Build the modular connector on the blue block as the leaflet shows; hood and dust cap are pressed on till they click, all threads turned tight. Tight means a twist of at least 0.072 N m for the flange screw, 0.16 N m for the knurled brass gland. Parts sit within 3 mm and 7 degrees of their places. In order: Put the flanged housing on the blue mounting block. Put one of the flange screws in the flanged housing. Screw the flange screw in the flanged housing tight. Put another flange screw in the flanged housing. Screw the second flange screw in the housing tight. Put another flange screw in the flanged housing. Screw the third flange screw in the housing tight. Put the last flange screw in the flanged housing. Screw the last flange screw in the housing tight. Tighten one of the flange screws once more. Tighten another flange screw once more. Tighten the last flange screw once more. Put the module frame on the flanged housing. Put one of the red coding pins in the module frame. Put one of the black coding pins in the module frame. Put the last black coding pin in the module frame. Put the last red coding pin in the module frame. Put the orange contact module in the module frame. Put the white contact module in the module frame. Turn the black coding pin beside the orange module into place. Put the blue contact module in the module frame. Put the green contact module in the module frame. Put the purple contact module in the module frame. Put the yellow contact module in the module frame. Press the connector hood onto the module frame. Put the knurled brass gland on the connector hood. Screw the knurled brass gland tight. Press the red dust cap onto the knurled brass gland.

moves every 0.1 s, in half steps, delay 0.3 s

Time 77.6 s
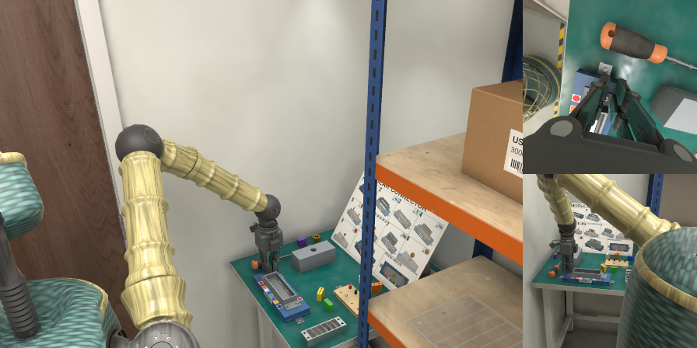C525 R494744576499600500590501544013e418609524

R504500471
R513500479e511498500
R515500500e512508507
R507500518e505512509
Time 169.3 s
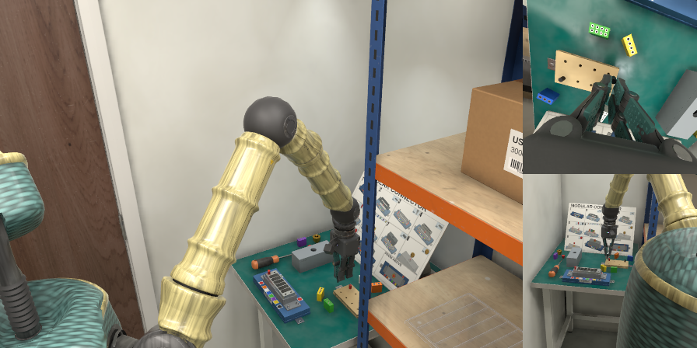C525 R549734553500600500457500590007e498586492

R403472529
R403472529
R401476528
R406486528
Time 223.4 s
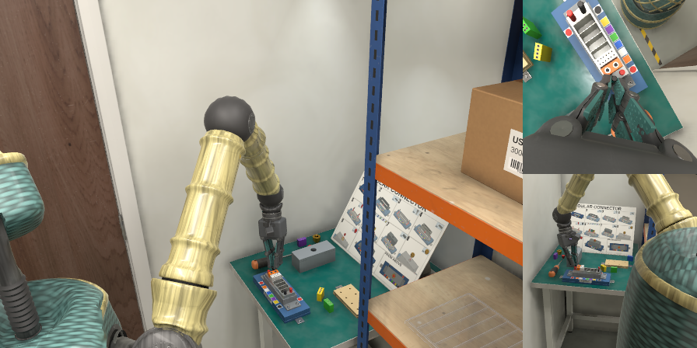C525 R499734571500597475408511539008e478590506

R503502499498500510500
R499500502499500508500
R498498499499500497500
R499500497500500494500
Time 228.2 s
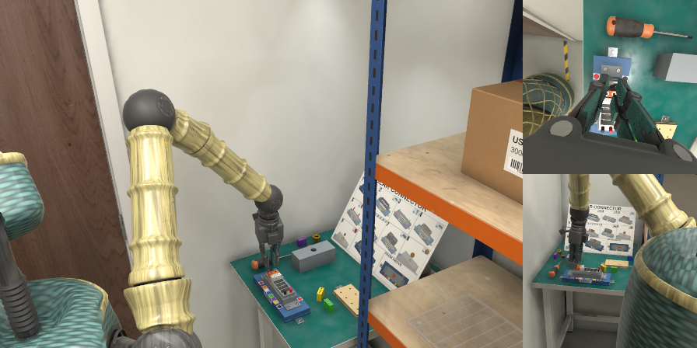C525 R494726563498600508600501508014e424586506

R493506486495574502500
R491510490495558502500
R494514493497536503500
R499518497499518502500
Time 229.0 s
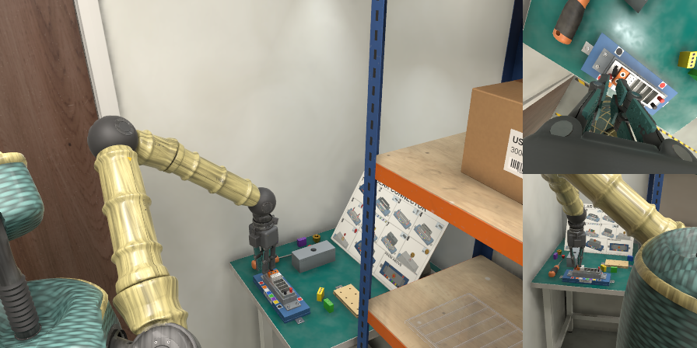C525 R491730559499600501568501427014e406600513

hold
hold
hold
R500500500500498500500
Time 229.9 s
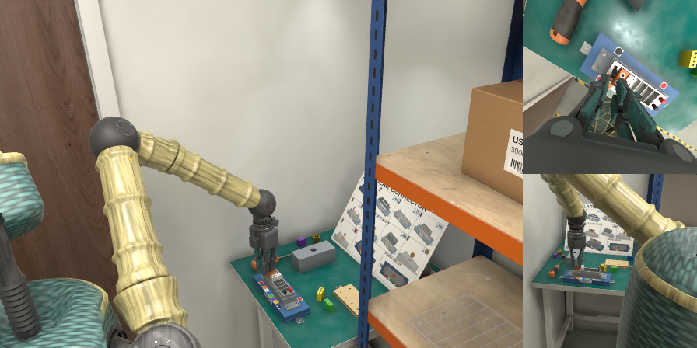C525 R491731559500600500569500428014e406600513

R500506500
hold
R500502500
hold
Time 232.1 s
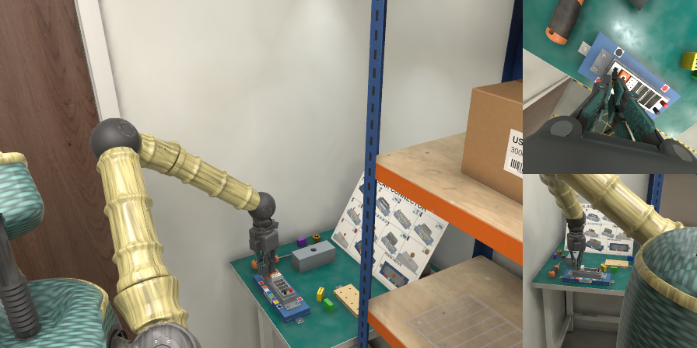C525 R491733559501600500570500428007e406601514

hold
hold
hold
hold
hold
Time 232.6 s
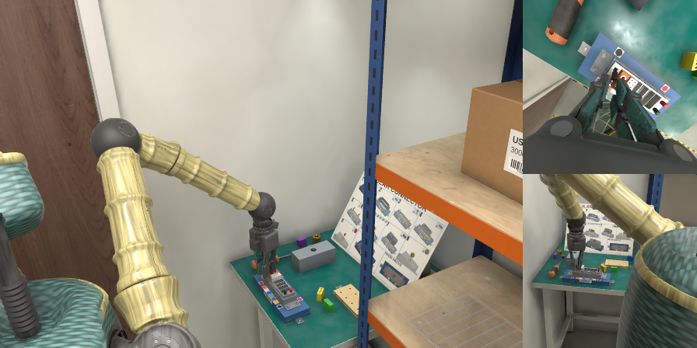C525 R491733559501600500570500428014e407601514

hold
R499502497
hold
hold
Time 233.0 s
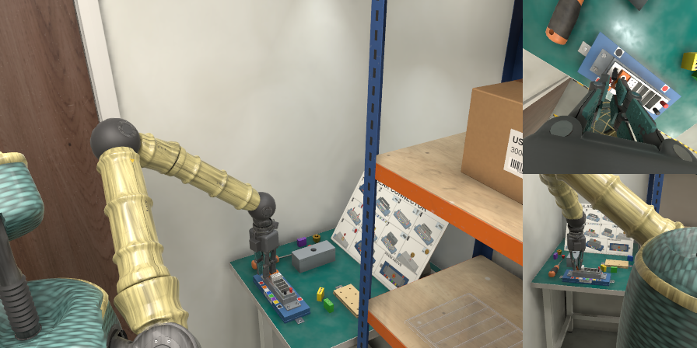C525 R491733559501600500570500428014e407601514

R500500500
hold
hold
hold
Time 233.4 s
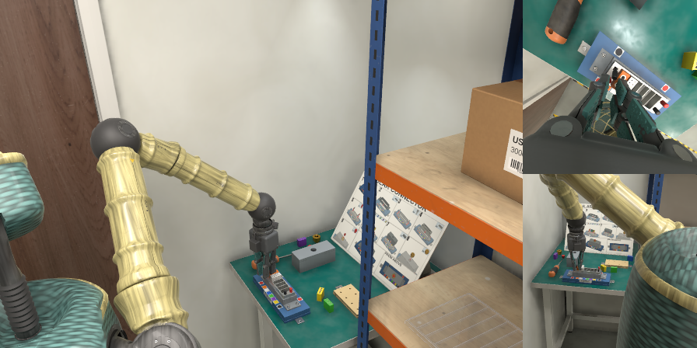C525 R491733559501600500570500428014e407601514

hold
hold
hold
hold
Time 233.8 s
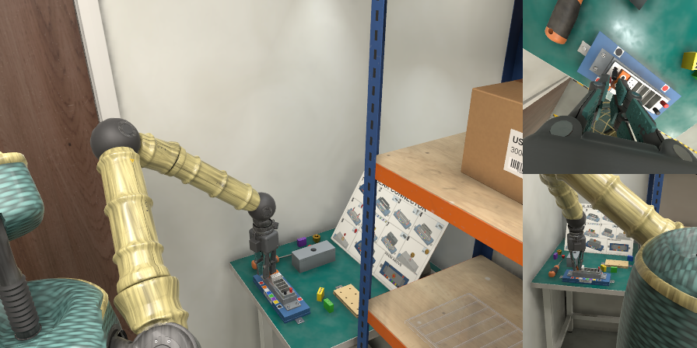C525 R491733559501600500570500428014e407601514

hold
R500500500
R501500503
hold
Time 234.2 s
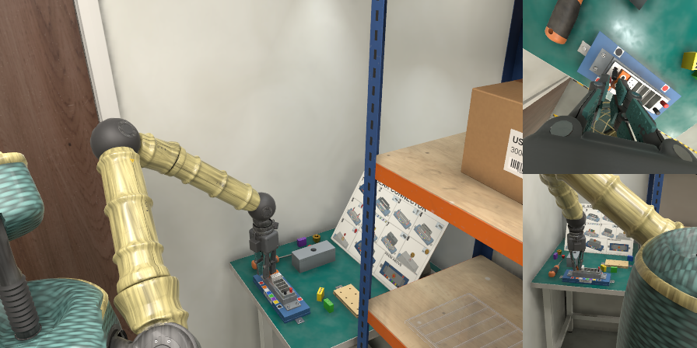C525 R491733559501600500570500428014e407601514

hold
hold
hold
hold
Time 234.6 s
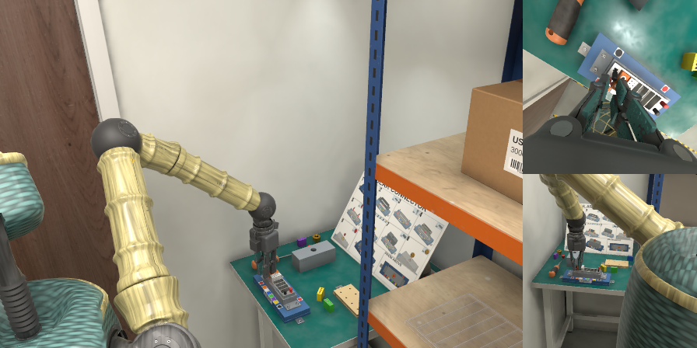C525 R491733559501600500570500428014e407601515

R501500498
hold
hold
R500500500
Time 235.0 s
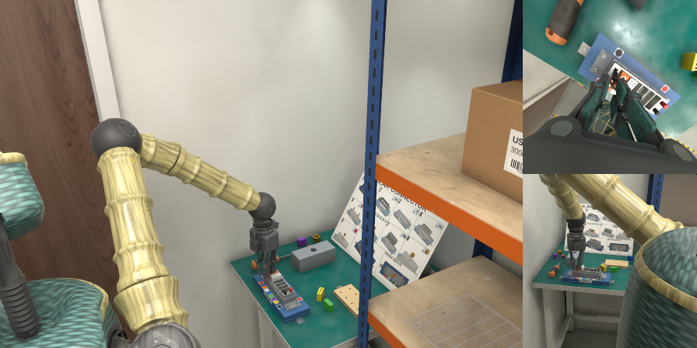C525 R491733559501600500570500428014e407601515

hold
hold
hold
R500500500500500500495
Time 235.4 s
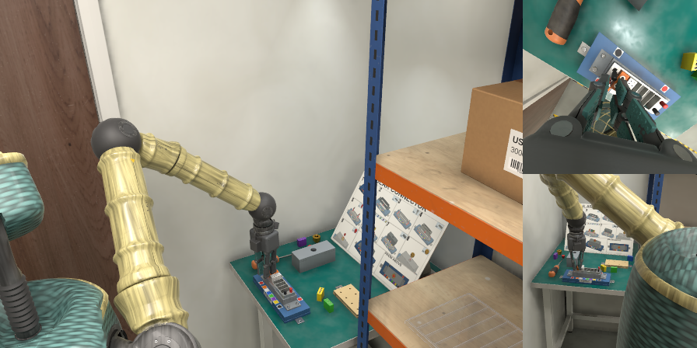C525 R491733559501600500570500428014e407601515

hold
hold
hold
hold
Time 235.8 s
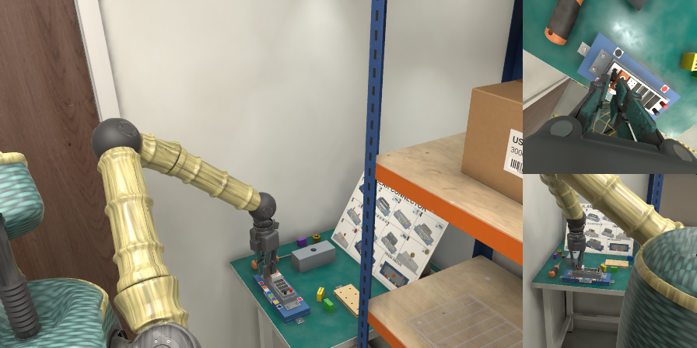C525 R492733559501600500570500428008e407601515

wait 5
R501500503
hold
R501500503
R502500501
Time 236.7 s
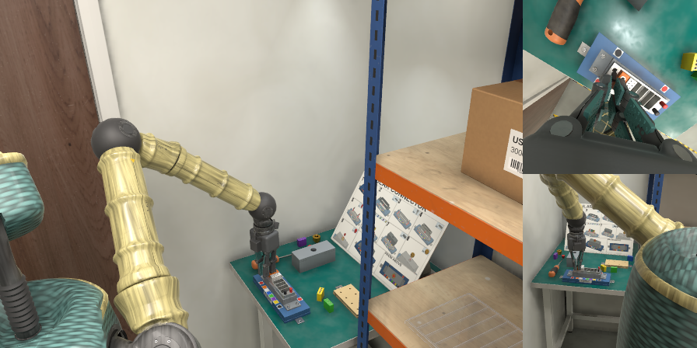C525 R492733559501600500570500428008e407601515

R502500501
R502500501
hold
hold
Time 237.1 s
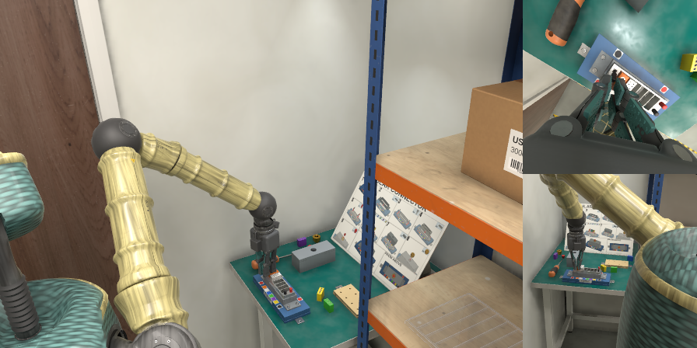C525 R492733560501600500570500428008e407601515

hold
hold
R500500500500500500505
hold
hold
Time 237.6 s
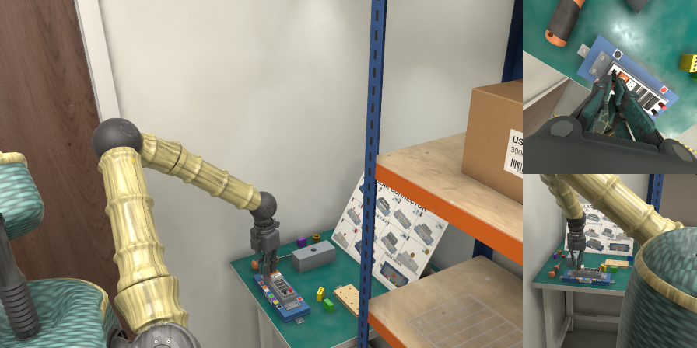C525 R492733560501600500570500428008e407601515

R500500500
R496500498
R493500495
R492500492
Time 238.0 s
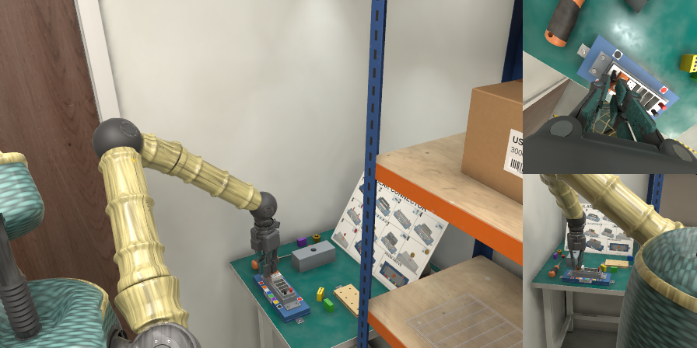C525 R492733560501600500570500428013e407601515

R491498490
R492500492
R495500496
hold
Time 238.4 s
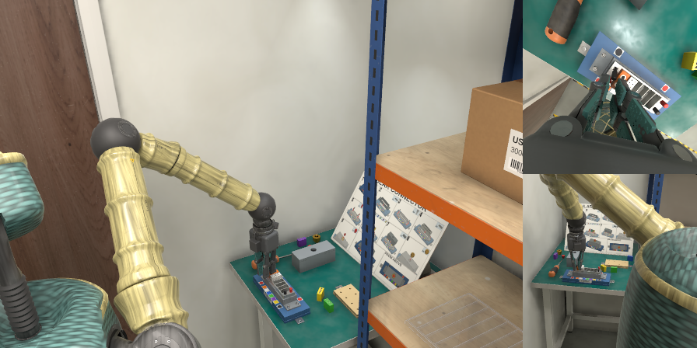C525 R491733559501600500570500428013e407601514

R498498499
hold
hold
hold
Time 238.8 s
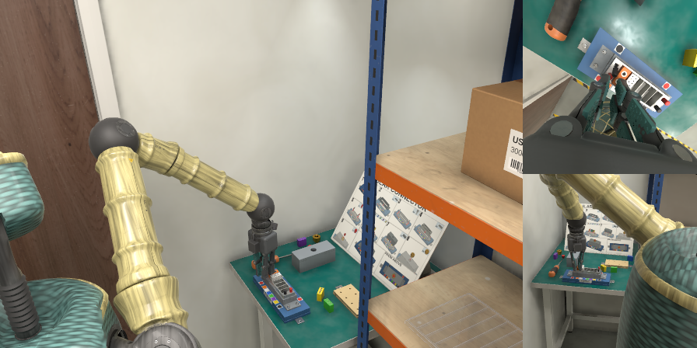C525 R490733558501600500570500428013e406601514

R500500500500500500487
hold
hold
hold
hold
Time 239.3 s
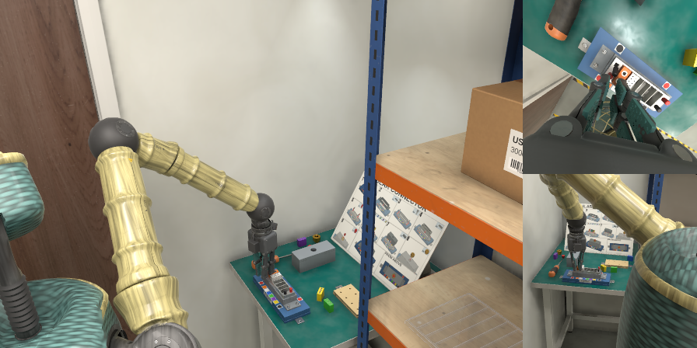C525 R490733558501600500570500428005e406601514

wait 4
R500500500
R499502502
hold
R500500500
R502500501
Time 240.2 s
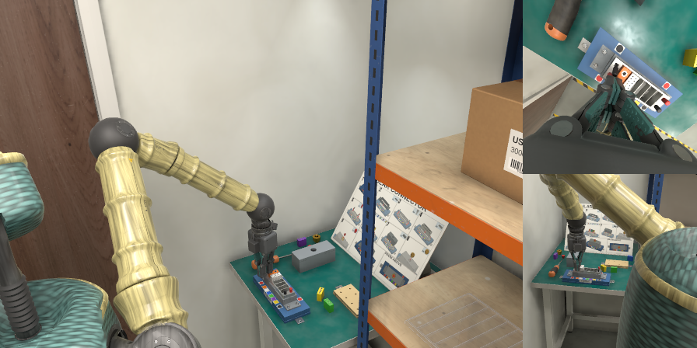C525 R490733558501600500570500428000e406601514

hold
R502500501
R502500501
R501498503
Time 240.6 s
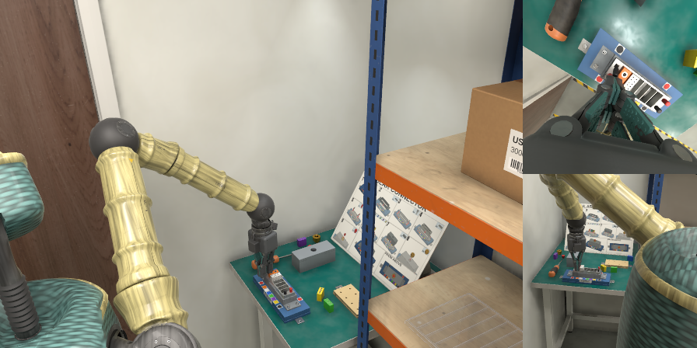C525 R490733558501600500570500428000e406601514

R501498503
R502500501
R502500501
R502500501
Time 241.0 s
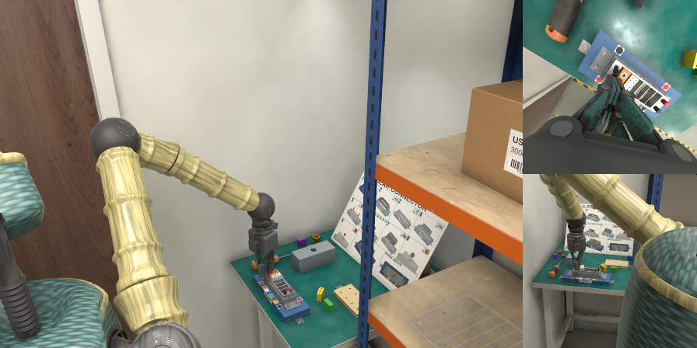C525 R491733559501600500570500428000e406601514

R502500501
R501500503
R501500503
R502500501
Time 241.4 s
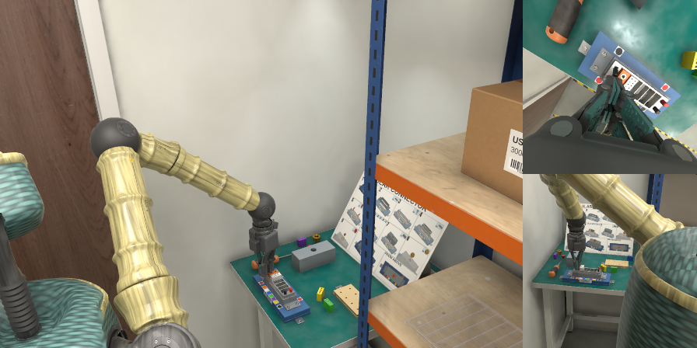C525 R491733559501600500570500428000e406601514

R502500501
hold
hold
hold
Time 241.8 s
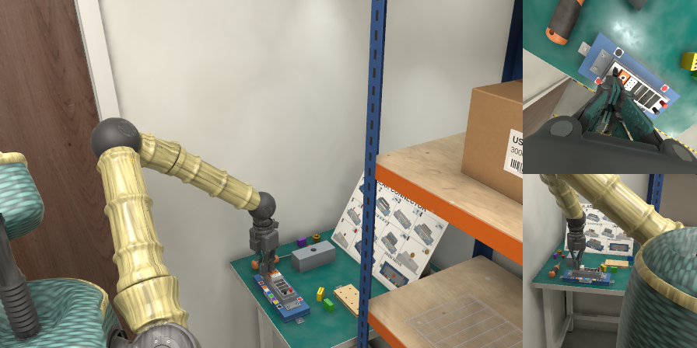C525 R491733559501600500570500428000e407601514

hold
hold
hold
hold
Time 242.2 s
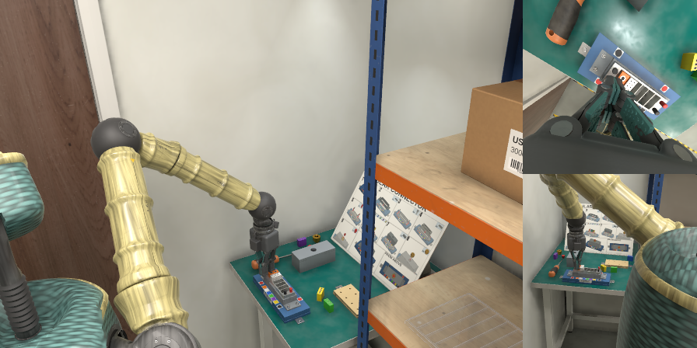C525 R491733559501600500570500428000e407601514

hold
hold
hold
hold
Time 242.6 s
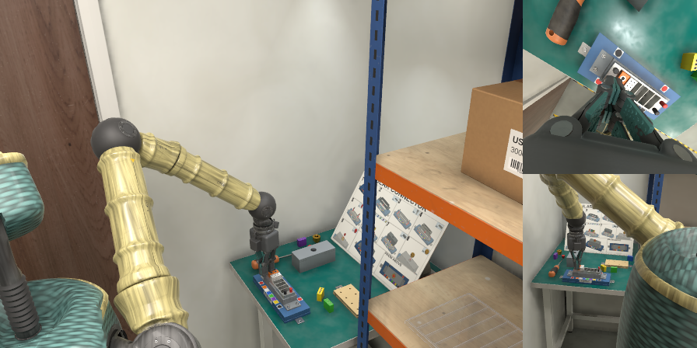C525 R491733559501600500570500428000e407601514

hold
hold
hold
R500496500500500500540
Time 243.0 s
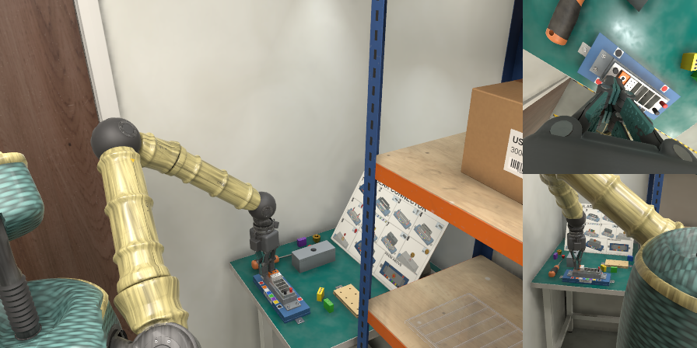C525 R491733559501600500570500428000e407601514

R501482498500500500540
R508468497500500500540
R533466490500504500523
R560474482500508500500
